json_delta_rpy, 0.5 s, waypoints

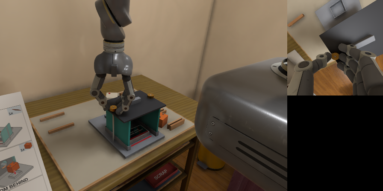R 516 78 178, 0 1 -100, -48 -88 -1, 20, tips 0 -22 176, 30 18 178, 0 21 179, -30 17 178. Base. Camera 19 363 504, 69 -57 -45, -61 -79 7

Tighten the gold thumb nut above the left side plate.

{"arm": {"position": {"x": -0.2, "y": -0.3, "z": -0.3}, "rotation": {"roll": -0.2, "pitch": 0.0, "yaw": -65.3}, "grip": 0.02, "thumb": {"thumb_x": 0.0, "thumb_y": 2.3, "thumb_z": -0.6}, "index": {"index_x": 0.0, "index_y": -0.7, "index_z": 0.0}, "middle": {"middle_x": 0.0, "middle_y": -5.8, "middle_z": -1.7}, "ring": {"ring_x": 0.0, "ring_y": -0.7, "ring_z": 0.0}}, "base": {"forward": -0.2, "left": 0.0, "turn_left": 0.0}}
